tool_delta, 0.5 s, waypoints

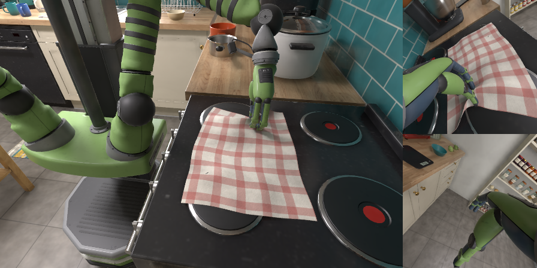R -501 185 29, 0 100 0, -15 0 -99, 118, tips 15 -28 141, 23 110 144, 6 110 144. L 146 367 502, 0 99 11, -3 -11 99, 22, tips 15 -22 147, 23 -59 143, 6 -60 143. Camera 1303, -1 64 77, 100 1 0

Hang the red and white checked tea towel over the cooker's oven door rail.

R500500500 L500501503499500500478t501464497i497520493m500512496
